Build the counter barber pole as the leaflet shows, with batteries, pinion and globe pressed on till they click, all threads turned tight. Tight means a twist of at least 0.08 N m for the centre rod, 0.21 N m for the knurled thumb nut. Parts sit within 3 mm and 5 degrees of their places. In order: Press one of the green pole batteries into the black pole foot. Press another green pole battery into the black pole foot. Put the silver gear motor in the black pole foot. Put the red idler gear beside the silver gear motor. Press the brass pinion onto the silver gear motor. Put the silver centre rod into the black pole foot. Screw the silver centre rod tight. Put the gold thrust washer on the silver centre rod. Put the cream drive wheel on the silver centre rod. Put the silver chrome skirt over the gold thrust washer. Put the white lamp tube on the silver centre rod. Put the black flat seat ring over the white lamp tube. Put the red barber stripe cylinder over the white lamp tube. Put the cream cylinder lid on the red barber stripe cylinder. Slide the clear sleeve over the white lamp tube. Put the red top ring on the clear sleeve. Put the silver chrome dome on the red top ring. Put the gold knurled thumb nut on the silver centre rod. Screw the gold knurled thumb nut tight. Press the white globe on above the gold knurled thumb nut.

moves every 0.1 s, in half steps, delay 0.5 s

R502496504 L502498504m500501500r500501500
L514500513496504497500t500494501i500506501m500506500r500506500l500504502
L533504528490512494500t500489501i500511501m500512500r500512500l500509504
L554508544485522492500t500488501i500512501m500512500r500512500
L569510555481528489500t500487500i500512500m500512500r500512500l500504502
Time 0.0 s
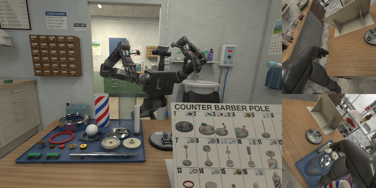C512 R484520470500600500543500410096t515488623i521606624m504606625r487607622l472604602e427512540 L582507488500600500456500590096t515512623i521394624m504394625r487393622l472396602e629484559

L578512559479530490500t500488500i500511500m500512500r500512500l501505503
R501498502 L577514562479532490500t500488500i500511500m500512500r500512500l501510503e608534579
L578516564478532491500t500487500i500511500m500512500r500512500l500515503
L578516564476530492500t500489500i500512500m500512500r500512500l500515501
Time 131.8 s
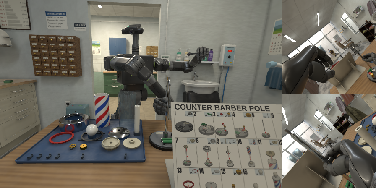C512 R532548414529499404405491471008t516535624i521559626m504558625r488556622l472555609e489500460 L596489484475571434536570562016t515469624i521438625m504438626r488438622l472435609e616503600

hold
hold
R497502499498500501500
R497504499496500500500
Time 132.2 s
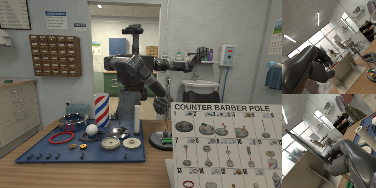C512 R532547414529500404405491471008t515535624i521559626m504558625r488556622l472555609e489499460 L596489484475571434536570562016t515469624i521438625m504438626r488438622l472435609e616503600

R498504501
R499500503
hold
R495498503e505492504
R493498499e504494503
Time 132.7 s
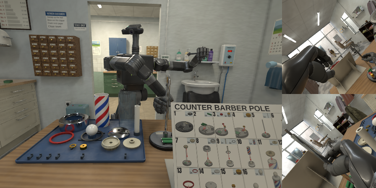C512 R532547414529499404405490471008t515535624i521559626m504558625r488556622l472555609e489500460 L596489484475571434536570562016t515469624i521438625m504438626r488438622l472435609e616503600

R495498498e500498500
R498498496e500504500
R501498497e500506500
R501498502
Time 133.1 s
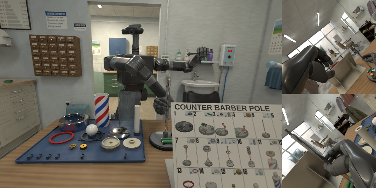C512 R532548414529498404405490471008t515535624i521559626m504558625r488556622l472555609e490500460 L596489484475571434536570562016t515469624i521438625m504438626r488438622l472435609e616502600

R500500504
R496500506
R493500504
R493500499
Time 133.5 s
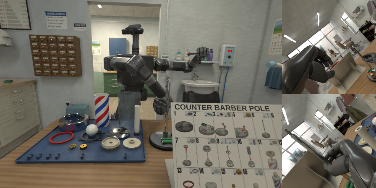C512 R532548414529498404405490471008t515535624i521559626m504558625r488556622l472555609e490500460 L596489484475571434536570562016t515469624i521438625m504438626r488438622l472435609e616503600

hold
R498500496
R501500497
R501500502
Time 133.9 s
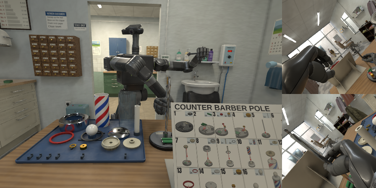C512 R532548415529498404405490471008t516536624i521559626m504558625r488556622l472555609e490500460 L596489484475571434536570562016t515469624i521438625m504438626r488438622l472435609e616503600

R500500504
R496500506
R495502503
R494502501
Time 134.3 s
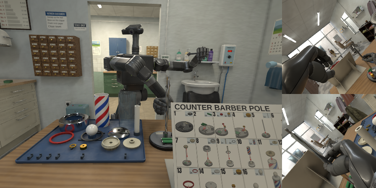C512 R531548414529498404405490471008t516536624i521559626m504558625r488556622l472555609e490500460 L596489484475571434536570562016t515469624i521438625m504438626r488438622l472435609e616503600

R494502496
R497502499
R500502500
hold
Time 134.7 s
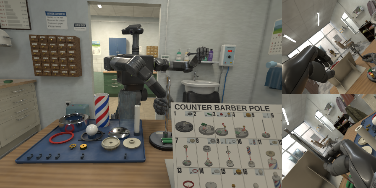C512 R532548414529498404405490471008t516536624i521559626m504558625r488556622l472555609e490500460 L596489484475571434536570562016t515469624i521438625m504438626r488438622l472435609e616503600

hold
hold
hold
R498506501
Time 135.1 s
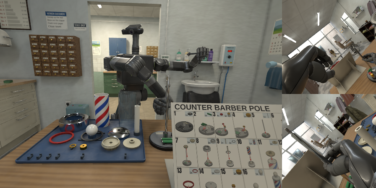C512 R531548414529498404405490471008t516536624i521559626m504558625r488556622l472555609e490501460 L596489484475571434536570562016t515469624i521438625m504438626r488438622l472435609e616503600

R498510501
hold
R497498499500500500500
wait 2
R498500501502500499500
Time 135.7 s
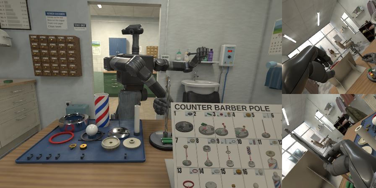C512 R532548414529498404405490472008t516536624i521559626m504558625r488556622l472555609e490501460 L596489484475571434536570562016t515469624i521438625m504438626r488438622l472435609e616503600

hold
hold
hold
R497494499
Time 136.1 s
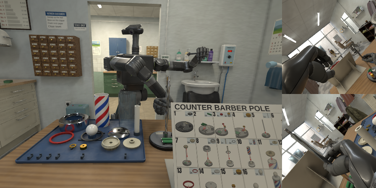C512 R532548414529497404405490472008t516536624i521559626m504558625r488556622l472555609e490501460 L596489484475571434536570562016t515469624i521438625m504438626r488438622l472435609e616503600

R497488499
hold
R498492501500500500500t497522491i500485494m501495498r500497499
R496496502
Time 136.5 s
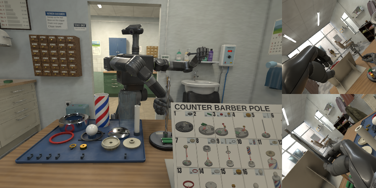C512 R532548414529498404405490472008t516536624i521559626m504558625r488556622l472555609e490501460 L596489484475571434536570562016t515469624i521438625m504438626r488438622l472435609e616503600

hold
Ri498487495r500495498
R497498504504500498500
R498498505506500495500
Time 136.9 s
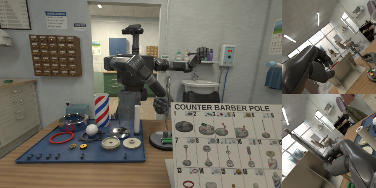C512 R532547414529498404405490471008t515535624i521559626m504558625r488556622l472555609e489499460 L596489484475571434536570562016t515469624i521438625m504438626r488438622l472435609e616503600

R496500506508500494500
R497504504506500495500
R497506504
R498506501
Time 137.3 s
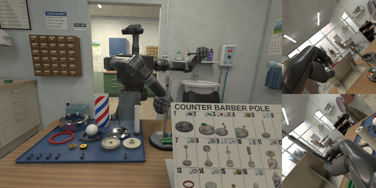C512 R532547414529499404405491471008t514535624i522558625m504559625r487557622l472555609e489499460 L596489484475571434536570562016t515469624i521438625m504438626r488438622l472435609e616503600

R496506502t499522491
R498506501e500514500
R496506502
hold
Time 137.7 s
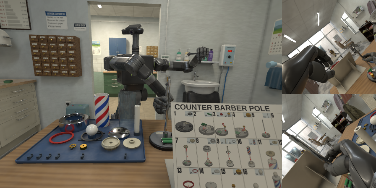C512 R532548415529502404404495471008t514535624i522558625m504559625r486557622l472555609e489499459 L596489484475571434536570562016t515469624i521438625m504438626r488438622l472435609e616503600

R499496503t501519493i499484494m500492497r501494498
Rt502520492i499483493m500491496r501495498l500499500
hold
Ri498484494m500492497
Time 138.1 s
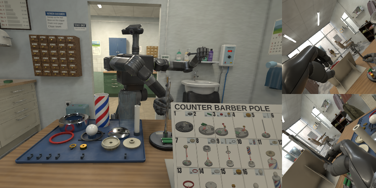C512 R531550415528502404404495472007t513537623i522560626m504559626r486557622l472555609e488501459 L596489484475571434536570562016t515469624i521438625m504438626r488438622l472435609e616503600

hold
hold
R498498501
hold
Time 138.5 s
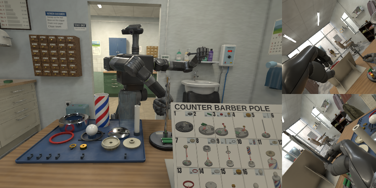C512 R531550415529502404404495471007t514537623i523559626m504559626r487556622l472554609e488501459 L596489484475571434536570562016t515469624i521438625m504438626r488438622l472435609e616503600

Rt503521492i498484494
hold
Rt503519493i498485495m501493497r501497499
Rt501509497i499493498m500497499r500499499
R501496502t499500500i500501500m500501500r500501500
Rt500499500l500501500
R503496501t500498500i500501500m500502500r500502500l500502500
Rt500498499i500501499m500502499r500502500l500503500
Rt500496499i500503499m500503499r500504500l500505500
Rt501490501i499509499m500509499r500509500l499513500
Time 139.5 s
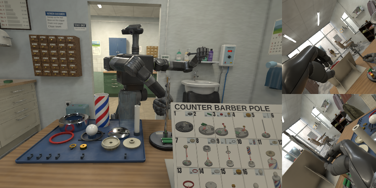C512 R531550415529502404404495471008t514536624i522559626m504559626r487556622l472554609e488501459 L596489484475571434536570562016t515469624i521438625m504438626r488438622l472435609e616503600

Rt501487501i499513498m500512499r500515500l500514500
Ri499510499m500509500r501512499l500511500
Ri499504500r501507500l501509500
Ri499499501
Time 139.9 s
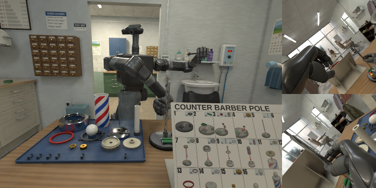C512 R532549415529502404404495471014t514534623i523563626m503563626r487559622l472557609e488501459 L596489484475571434536570562016t515469624i521438625m504438626r488438622l472435609e616503600

hold
hold
hold
hold
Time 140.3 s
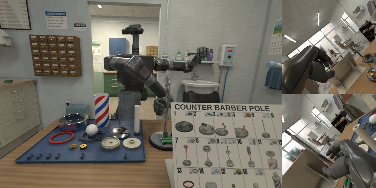C512 R532549415529502404404495471037t514522624i521575625m503573625r488573621l472572609e488501459 L596489484475571434536570562016t515469624i521438625m504438626r488438622l472435609e616503600

hold
R496496502
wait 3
R494498510e511490508
R490498523e519478515
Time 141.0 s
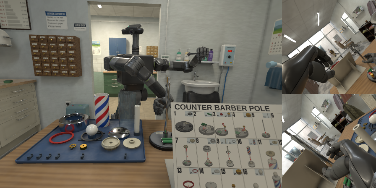C512 R532549415529502404404495471037t514521624i521573625m503574625r488574622l472575609e488501459 L596489484475571434536570562016t515469624i521438625m504438626r488438622l472435609e616503600

R487498536e524468521
R487498540e529470526
R487498540500500500500e526474525
R485498537e523478522
R489496526e518486518
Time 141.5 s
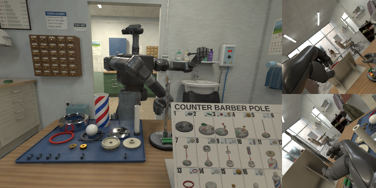C512 R531549417529502404404495471037t514521624i521573625m503574625r488574622l472575609e490499460 L596489484475571434536570562016t515469624i521438625m504438626r488438622l472435609e616503600

R493498513
hold
hold
hold
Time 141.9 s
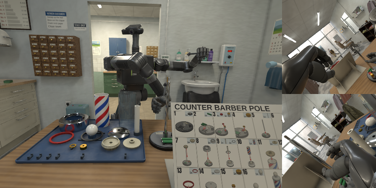C512 R529549423529502404405495470037t514521624i521573625m503574625r488574622l472575609e494493464 L596489484475571434536570562016t515469624i521438625m504438626r488438622l472435609e616503600

hold
B501502500
B505510501
B510523503
B515534504
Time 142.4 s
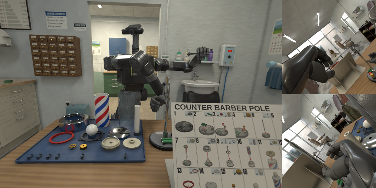C512 R528549426529502404405495471037t514521624i521573625m503574625r488574622l472575609e495492465 L596489484475571434536570562016t515469624i521438625m504438626r488438622l472435609e616503600

Rm501499500 B516537504
B514530503
B508517502
hold
hold
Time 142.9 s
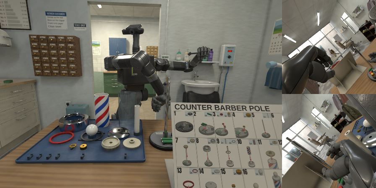C512 R537549427530502405405495470037t514521624i521573625m503574625r488574622l472575609e505492466 L604489485476571434536569563016t515469624i521438625m504438626r488438622l472435609e625502601

hold
hold
hold
hold
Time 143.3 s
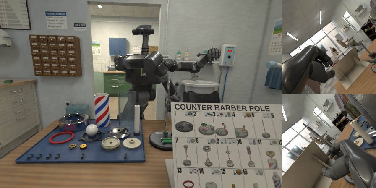C512 R550549427530502405405494470037t514521624i521573625m504573625r488574622l472575609e514492466 L618490487475571434534570563016t515469624i521438625m504438626r488438622l472435609e634503602

hold
hold
hold
hold
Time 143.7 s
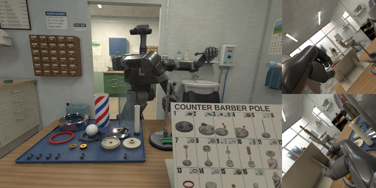C512 R547549427530502405405495470037t514521624i521573625m504573625r488574622l472575609e514493466 L614489486476571434535570563016t515469624i521438625m504438626r488438622l472435609e633503602

hold
Rt501499500i500501500
Rt500494502i501508502m500504501r500497499
Rt500483502i501516502m500514502r500482489l502489497
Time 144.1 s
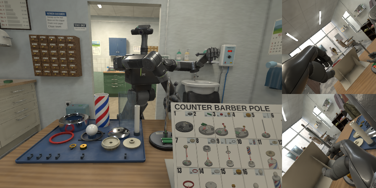C512 R548549427530502405405495470037t514521624i521573625m504573625r488574622l472575609e514492466 L615489486476571434535570563016t515469624i521438625m504438626r488438622l472435609e633503602

Rt500474500i502526500m501525501r502468469l505473486
Rt501474497i502524497m502528499r502471452l507464464
Ri502516497m502520498r502485460l505476458
Rr501498476l501491469
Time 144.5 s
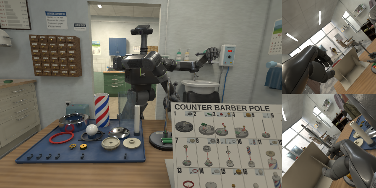C512 R548549427530502405405495470038t515520624i521574626m504573625r488574622l472575609e514492466 L615489486476571434535570563016t515469624i521438625m504438626r488438622l472435609e633503602

Rl500500487
Rr500501496
Rl501500498
hold
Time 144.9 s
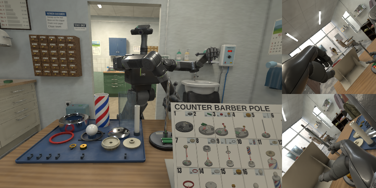C512 R548549427530502405405495470093t515493624i523602626m506600626r490539581l479541585e514492466 L615489486476571434535570563016t515469624i521438625m504438626r488438622l472435609e633503602

Rl500500498
Rt500504501i500497501m500499500l500501498
R492486502505492502500t500512502i500490501m500493500l500501498e485480488
R485466506513482504500t500517501i500485501m500488500e467454474
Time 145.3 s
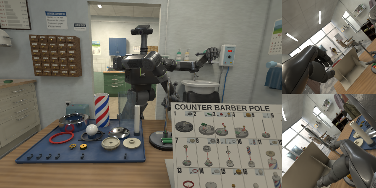C512 R548549427530502405405495470096t515488623i524606624m506606625r490540566l479538561e514492466 L615489486476571434535570563016t515469624i521438625m504438626r488438622l472435609e633503602

R473440509523468510500t500514501i500488500m500488500e429422453
R466420513532456515500t500511500i500489500m500488500e390406440
R463406515535448520500t499511500i500488500m500488500e365382448
R463400515534444523500t500514500i500488500m500488500e354366474
R464398517532442526500t500512500i500489500m500488500e343358502
R465400516532442531500t500509500i500489500m500488500
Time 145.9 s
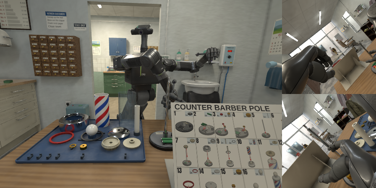C512 R545543428543513411410494456072t516505625i524590625m506594625r490540566l479539560e508485462 L615489486476571434535570563016t515469624i521438625m504438626r488438622l472435609e633503602

R465400516529444535500t500502500i500495500m500489500e302406526
R467402515525444536500t500502500i500495500m500495500e291458522
R467404515520442539500t500500499i500499500m500499500e304486531
R470404511517442541500t500508498i500495499m500497499r500500499l500500499e338486547
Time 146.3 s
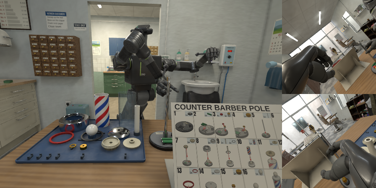C512 R540528432565537433429496429046t515518625i524577626m506581625r490540566l479539560e480461455 L614489486476571434535570563016t515469624i521438625m504438626r488438622l472435609e633503602

R470404511510440542500t500503500i500499500m500498500r500500501l501500500e373482559
R473408509509440543500t500506499i500496499m500496499r500500499l500500499e406488553
R465426493504440543500t500497501i500501500m500500501r500500501e426520522
R456450471500440543500t500498500m500501500l500499500e443554489
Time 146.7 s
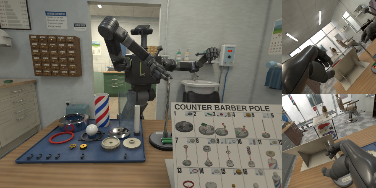C512 R534508437571565472465497406034t515522624i524570626m506571625r490540566l479539560e443449461 L614489486476571434535570563016t515469624i521438625m504438626r488438622l472435609e633503602

R459486447495440543500l500500501e470560468
R477514433492442545500e507542465
R505532427487440545500e542520463
R530542431483442542500e565510460
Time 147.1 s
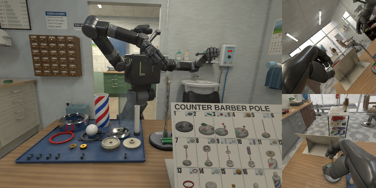C512 R528493438556583500503498400028t515526624i524568625m506569625r490540566l479539559e423447470 L615489487476571434535570563016t515469624i521438625m504438626r488438622l472435609e633503602

R544548432479442538500e576508459
R546550436477444534500
R537542445478452527500
R526532459481464521500
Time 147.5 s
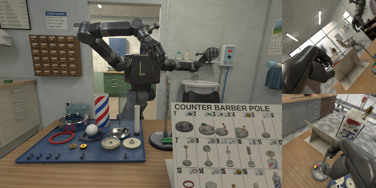C512 R523495428531594511536499407030t515524624i524569625m506570625r490540566l478539560e422456464 L614489486476571434535570563016t515469624i521438625m504438626r488438622l472435609e633503602

R512518476486478512500
hold
R497500499
hold
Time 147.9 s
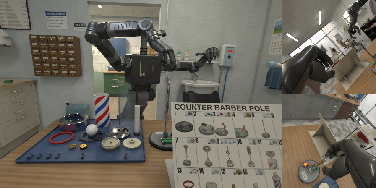C512 R531504415504600504569501428030t515524624i524569625m506570625r490540567l478539560e436458456 L615489486476571434535570563016t515469624i521438625m504438626r488438622l472435609e633503602

hold
R497518499t500503500i500497500m500496500
R496538500t500504500i500496500m500495500
R496554500
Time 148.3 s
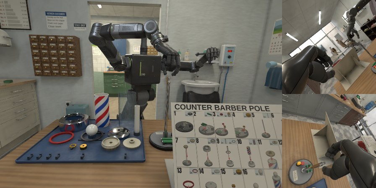C512 R532506413500600500574500433030t515524624i524569625m506570625r490540567l478539560e439459454 L615489486476571434535570563016t515469624i521438625m504438626r488438622l472435609e633503602

R496554502t500503500i500498500
R498554501m500499500r500500499l500500499e499514494
R496548502t501510498i499496499m500495498r500500497l501500498e499512494
R496530502t500499500i500501500m500500501r500500499l501500500e500508496
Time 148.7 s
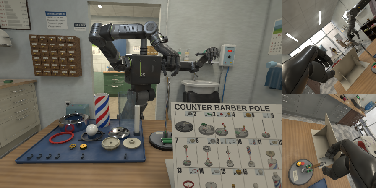C512 R532511413500600500574500433024t515527624i524566625m506566625r490540567l478539560e439460454 L615489486476571434535570563016t515469624i521438625m504438626r488438622l472435609e633503602

R498512501t500506498i500497499m500496499r500500499l500500499e499504498
Rt499496501i501501501m500502501r500500501l500500501
Rt500503500i500499500m500498499l500500499
Rt501508498i499497499m500496498r500501498l500501498
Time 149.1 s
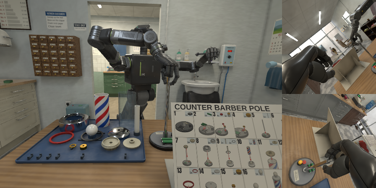C512 R532520413500600500574500433019t515530624i524564625m506564625r490540565l478539559e438463452 L615489486476571434535570563016t515469624i521438625m504438626r488438622l472435609e633503602

Rt500498501i500501500m500502500r500500501l500500501
Ri500500501m500500501
R497496499502496499500i501499501m500498501
R497498499502494499500i500496501m500497501
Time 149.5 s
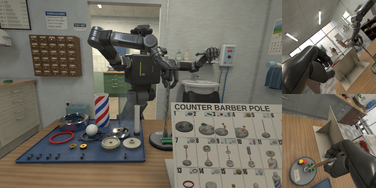C512 R532522413500600500574500432015t515533623i524563625m506562624r490540565l479539559e438464452 L615489486476571434535570563016t515469624i521438625m504438626r488438622l472435609e633503602

R496498497502492499500i500495500m500496500
R497498499499492498500i500495500m500496500
R497498499499496498500i500494500m500495500
R496498502500506500500i500494500m500495500
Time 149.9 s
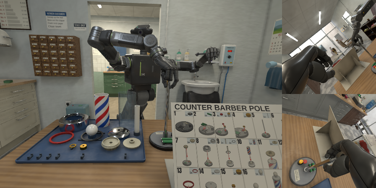C512 R532521413500600500575500434016t515530624i524562625m506560625r490540566l478539560e438464452 L615489486476571434535570563016t515469624i521438625m504438626r488438622l472435609e633503602

R496498502500522500500i500494500m500501500
R496498502500538500500t500506499i499497499m500498499r500500499l500500499
R496500502500566500500t501511497i498496497m499495497r500500497l501500497
R497500504501588502500t501514496i498494496m499493497e561446518
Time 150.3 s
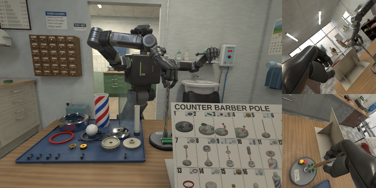C512 R532521412501600500577500437012t515530624i524557626m506557625r490540566l478539560e438465452 L615489486476571434535570563016t515469624i521438625m504438626r488438622l472435609e633503602

R496498502500604500500t501511497r500500497l501501497
R498498501498610501500t501508498i499494498m500494497r500500497l501500497
R497496499498612501500t501509498m500493497r500500497e600484507
R498496501500612500500t501509497r500500497l500500498
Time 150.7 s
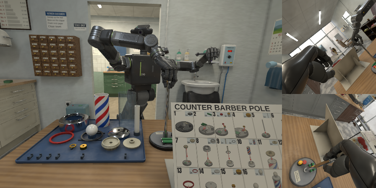C512 R532522412501600501560500420007t515533624i524554626m506556626r490540565l478539559e441461453 L615489486476571434535570563016t515469624i521438625m504438626r488438622l472435609e633503602

R496498502500612500500r500500497l500500498
R496498502500612500500l500500498
R496496502500610500500r500501497l500501498e596540498
R496496502500610500500
